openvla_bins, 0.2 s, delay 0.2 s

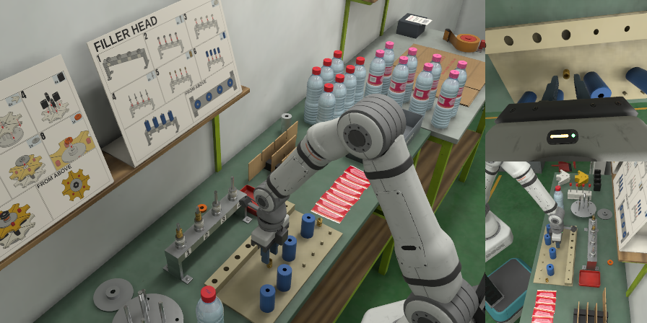R 73 253 1319, 1 78 63, 60 -51 62, 30. Base. Camera 1084, -1 -78 -63

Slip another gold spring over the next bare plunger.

128 135 133 128 128 128 70 128 128 128
